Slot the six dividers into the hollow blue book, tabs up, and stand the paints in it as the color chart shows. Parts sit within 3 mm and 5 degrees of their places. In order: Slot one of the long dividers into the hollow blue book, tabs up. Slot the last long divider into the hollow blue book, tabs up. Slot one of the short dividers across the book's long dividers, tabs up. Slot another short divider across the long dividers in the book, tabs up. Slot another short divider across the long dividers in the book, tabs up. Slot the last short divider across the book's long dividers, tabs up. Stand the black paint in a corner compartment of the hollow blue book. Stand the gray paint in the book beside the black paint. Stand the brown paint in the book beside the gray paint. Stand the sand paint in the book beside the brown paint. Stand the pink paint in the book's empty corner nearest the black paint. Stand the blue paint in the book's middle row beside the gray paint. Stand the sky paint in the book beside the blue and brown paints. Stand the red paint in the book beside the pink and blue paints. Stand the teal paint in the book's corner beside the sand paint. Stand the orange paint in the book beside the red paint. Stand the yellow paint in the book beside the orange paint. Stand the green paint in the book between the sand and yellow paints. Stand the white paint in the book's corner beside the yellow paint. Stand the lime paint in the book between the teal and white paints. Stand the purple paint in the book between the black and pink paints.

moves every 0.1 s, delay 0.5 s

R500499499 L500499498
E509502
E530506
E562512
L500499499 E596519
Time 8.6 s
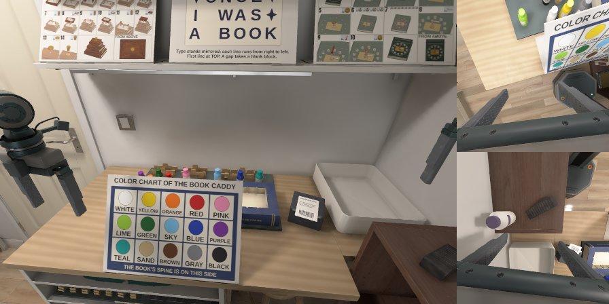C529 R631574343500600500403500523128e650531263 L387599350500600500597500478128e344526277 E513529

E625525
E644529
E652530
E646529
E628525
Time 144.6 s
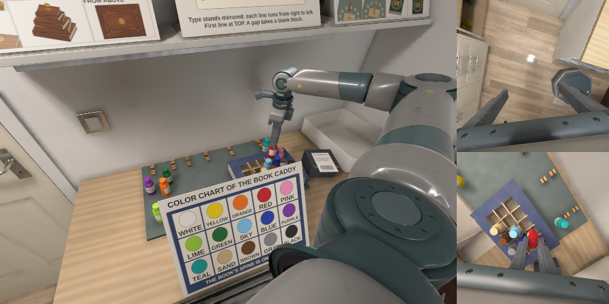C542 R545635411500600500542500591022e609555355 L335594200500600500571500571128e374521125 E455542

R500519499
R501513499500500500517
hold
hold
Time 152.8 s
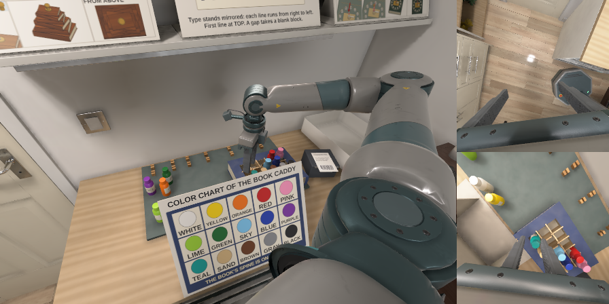C542 R515635381499600500542500591040e600557362 L334594200500600500571500571128e374521125 E455542

R436506495e433502518
R435506495
R435506495
R435506495
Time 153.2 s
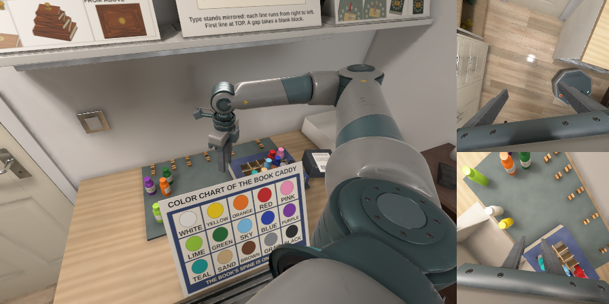C542 R493635379501600500542500591040e580557373 L335594200500600500571500571128e375521125 E455542

R436507495
R436507496
R440507496
R452509497
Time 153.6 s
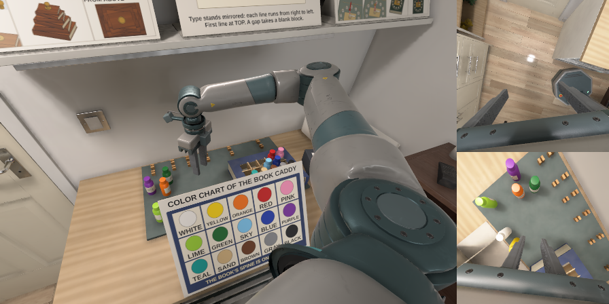C542 R471637378501600500542500591040e558558380 L335594200500600500571500571128e375521125 E455542

R468511497
R484509499
hold
hold
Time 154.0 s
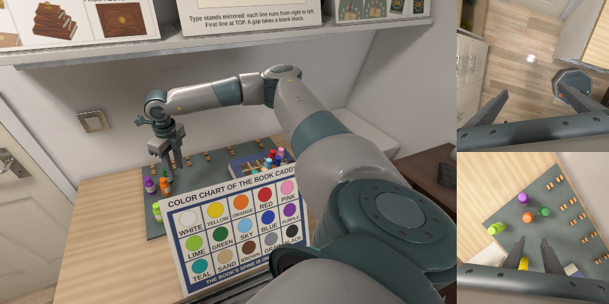C542 R448639376501600500542500591040e535560381 L335594200500600500571500571128e375521125 E455542

hold
hold
hold
hold
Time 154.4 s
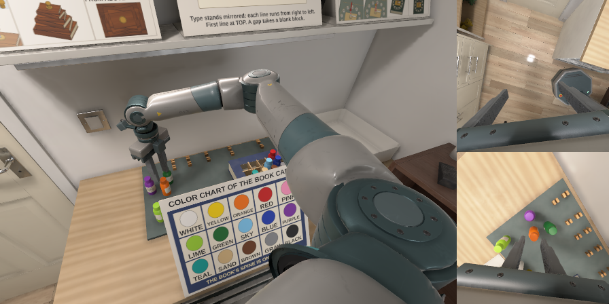C542 R437643376501600500542500591040e522562380 L335594200500600500571500571128e376521124 E455542

hold
R503500500
hold
hold
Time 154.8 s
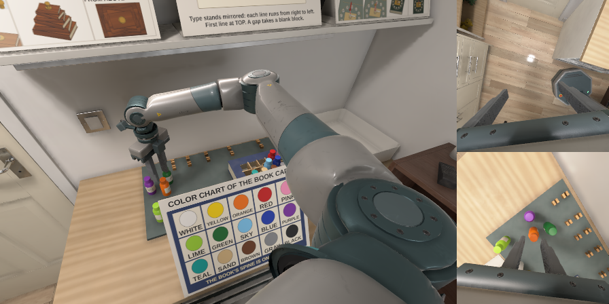C542 R437643376500600500542500591040e521563380 L335594200500600500571500571128e375521124 E455542

hold
R501506501
R501513502
R501521502
R501524502
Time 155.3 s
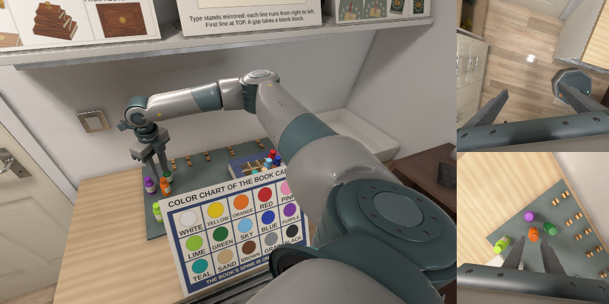C542 R437643376500600500542500591040e522563380 L335594200500600500571500571128e375521124 E455542

R501521500
R501516500
R501508500
R502503500
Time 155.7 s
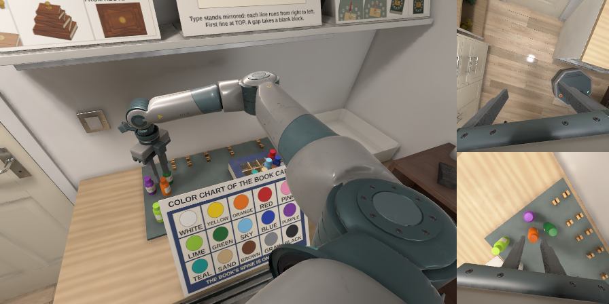C542 R437646376500600500542500591040e521564380 L335594200500600500571500571128e375521125 E455542

hold
R502499500500500500460
hold
R501499500
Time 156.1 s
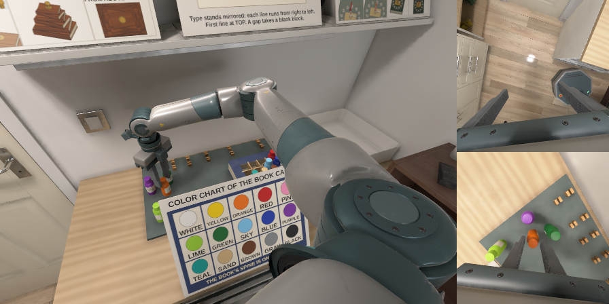C542 R437653376500600500542500591040e521568379 L335594200500600500571500571128e375521124 E455542

hold
R502498500
R505490500
R510480502
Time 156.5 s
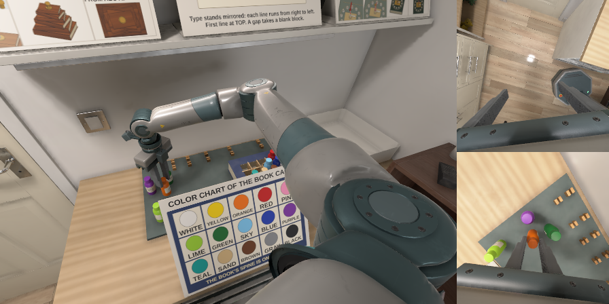C542 R437653376500600500542500591023e521568379 L335594200500600500571500571128e375521124 E455542

R527474508e525484505
R544473514e543482506
R560478519e557485505
R566481520e563489502
R567483520e562489499
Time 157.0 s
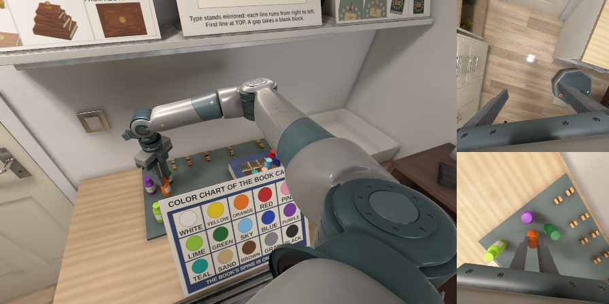C542 R438652377500600500542500591023e521568379 L335594200500600500571500571128e375521124 E455542

R566484520
R566484519
R566484520
R567484520
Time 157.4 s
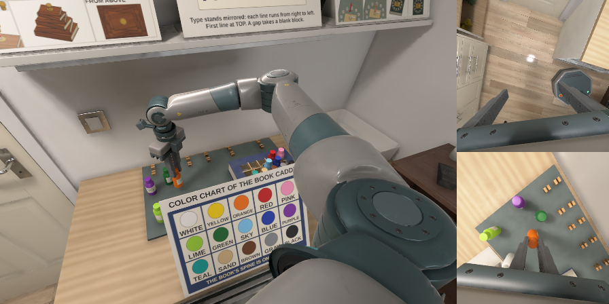C542 R452645381500600501542500591023e534563381 L335594200500600500571500571128e375521124 E455542

R567484520
R567484520
R566484520
R566484520
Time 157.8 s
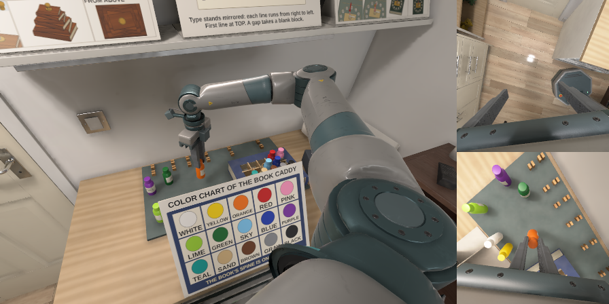C542 R474639388500600500542500591023e556559380 L335594200500600500571500571128e375521124 E455542

R566484520
R566484519
R565486519
R561494517
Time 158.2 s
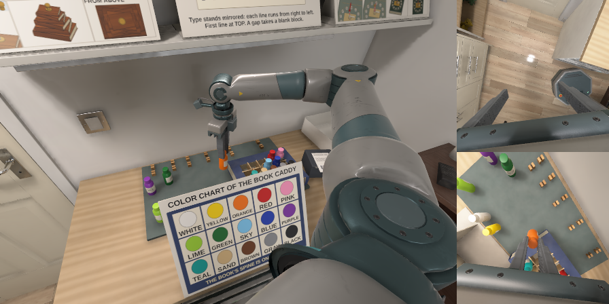C542 R497634395500600500542500591023e577557374 L335594200500600500571500571128e375521124 E455542

R553505515
R535517510
R518523505
R506518501
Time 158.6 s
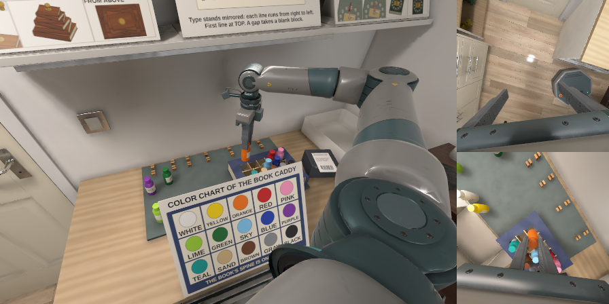C542 R519629402500600500542500591023e594556366 L335594200500600500571500571128e375521125 E455542

R501509500
hold
hold
hold
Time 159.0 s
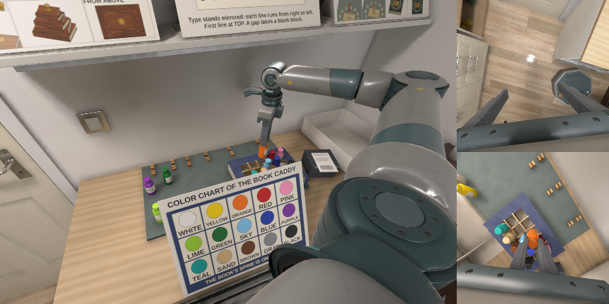C542 R535631407500600500542500591023e604555358 L334594200500600500571500571128e374521125 E455542

hold
R500499499
R499499498
hold
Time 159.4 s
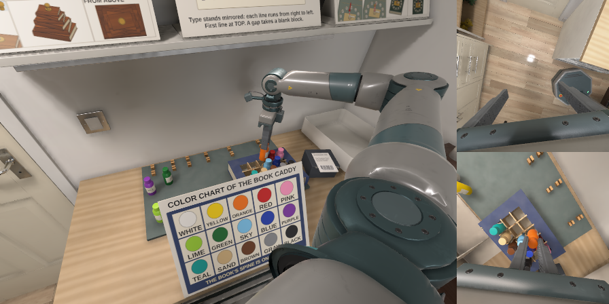C542 R536635408500600500542500591023e605556358 L335594200500600500571500571128e374521125 E455542

hold
hold
R500504498
R500510498
R500519498
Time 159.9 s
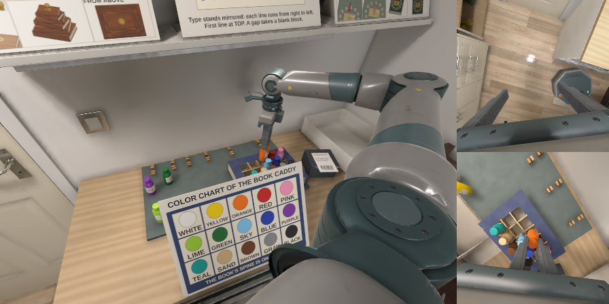C542 R536635407500600500542500591023e605556358 L335594200500600500571500571128e374521125 E455542

R501525499
R501527499
R501525500
R501519499
R501513499500500501517
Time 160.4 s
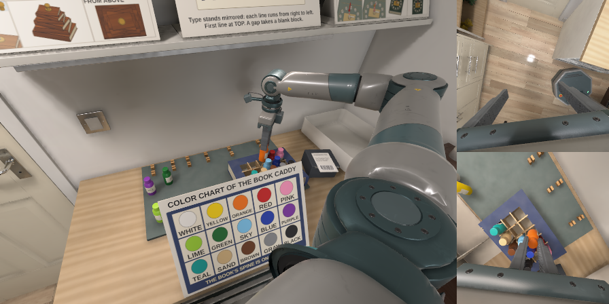C542 R536636407500600500542500591023e604556358 L335594200500600500571500571128e374521125 E455542

hold
R500502499
hold
R500498499
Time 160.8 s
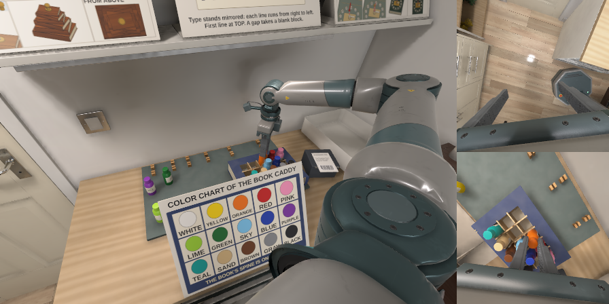C542 R536645407500600500542500591023e603558359 L335594200500600500571500571128e374521125 E455542

R500490499
R499479498
R494466493
R486459486
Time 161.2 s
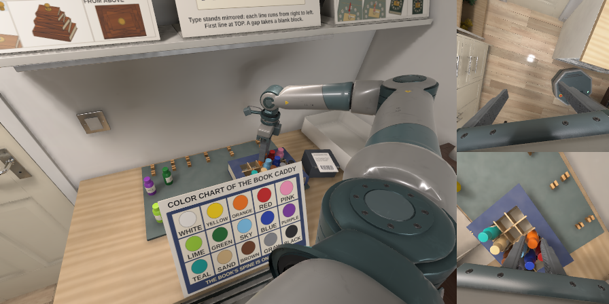C542 R536649407499600500542500591040e603558360 L335594200500600500571500571128e374521125 E455542

R474464475
R463476465
R456491458500500499500e480498514 Le499499502
R453501457
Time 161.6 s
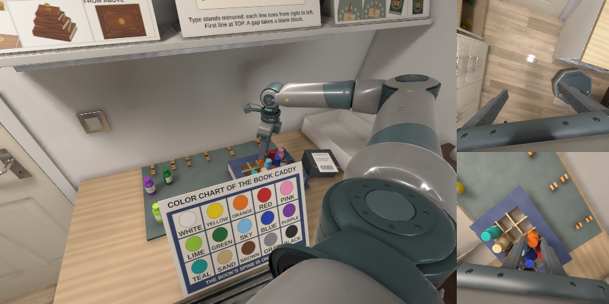C542 R535645407499600500542500591040e603558359 L335594200500600500571500571128e374521125 E455542

R453505457
R453508456
R453508455
R453508455e460502522
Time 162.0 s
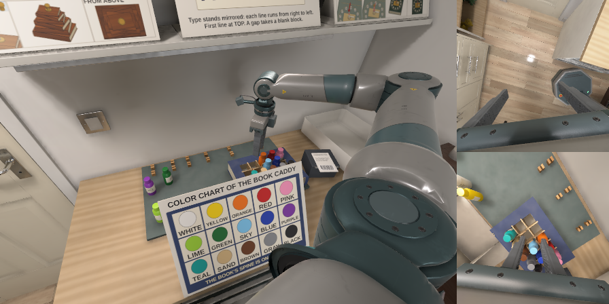C542 R526634398499600500542500591040e603556360 L334594200500600500571500571128e374521125 E455542

R453507456
R453507457
R454508457
R457509458
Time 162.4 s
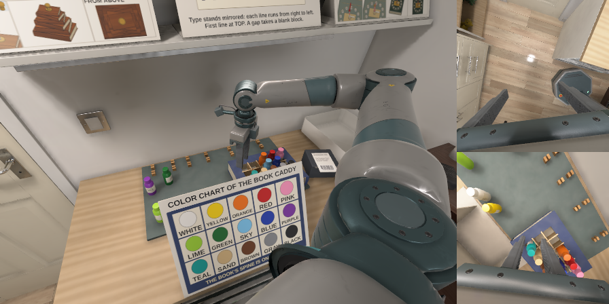C542 R510636384500600501542499591040e594557366 L335594200500600500571500571128e374521125 E455542

R466511467
R477512477
R489509488
hold
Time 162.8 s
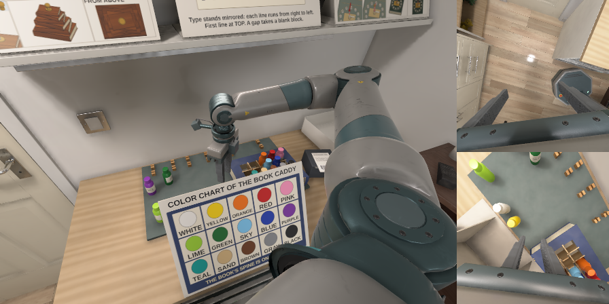C542 R493639369500600501542499591040e579558373 L335594200500600500571500571128e375521125 E455542

R500501499
hold
hold
hold
